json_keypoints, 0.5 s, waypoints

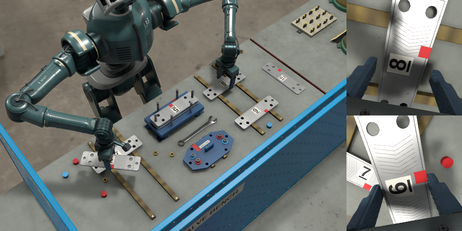R 371 -332 940, 0 0 -100, 68 -73 1, 63. L 316 360 856, 0 0 -100, 100 -2 0, 76. Base. Camera 1197 -698 2364, -47 39 -80, 64 77 0
{"right": {"points": [370.2, -331.7, 1059.7, 342.5, -301.9, 939.5, 398.9, -362.4, 939.9]}, "left": {"points": [316.8, 360.0, 976.2, 364.3, 359.1, 856.0, 268.6, 361.2, 856.3]}, "base": [0.0, 0.0, 0.000]}

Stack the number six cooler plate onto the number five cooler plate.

{"right": {"points": [344.9, -173.9, 1106.2, 309.4, -165.6, 986.2, 380.4, -181.5, 986.2]}, "left": {"points": [316.5, 360.1, 976.1, 364.1, 359.2, 856.0, 268.3, 361.2, 856.2]}}
